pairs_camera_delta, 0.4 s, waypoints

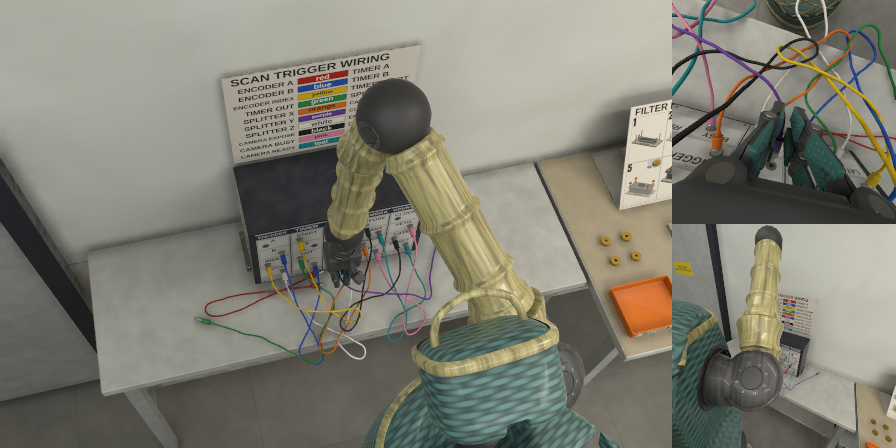R 9 122 1789, -3 46 89, -97 20 -14, 11. Base. Camera 1729, 3 -49 -87

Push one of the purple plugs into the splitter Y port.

position x=-2 y=-3 z=+2 rotation rx=-1.4 ry=-0.1 rz=+0.0 grip=-11 | base forward=+0 left=+0 turn_left=+0.0
